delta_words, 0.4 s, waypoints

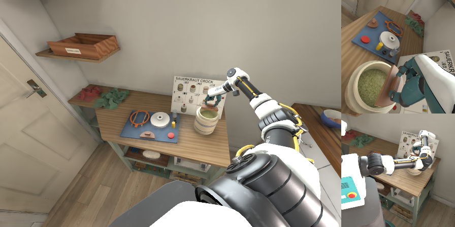R 263 516 574, -1 100 0, -96 0 27, 21, tips 15 22 124, 15 71 125, 6 45 63, -10 43 56, -22 41 51. Base. Head -32 46. Camera 1535, 0 72 69, 100 0 0

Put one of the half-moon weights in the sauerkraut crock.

R left 1 down 24 tipaway 1 ccw 1 close 15t501518496i502482496m500500500r500500500l501499501 B500500500
